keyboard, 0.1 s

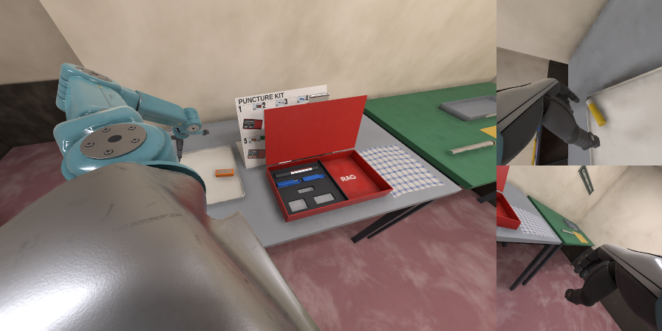R 539 407 -28, 27 94 21, 73 -34 59, 37, tips 15 21 124, 21 73 125, 4 73 125. L -340 524 520, -29 88 -38, 79 0 -61, 54, tips 15 0 125, 15 -94 126, 7 -43 74. Base. Head 57 49. Camera 581, 0 75 66, 100 0 0

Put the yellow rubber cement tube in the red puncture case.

L> a2 f3 w1 x1
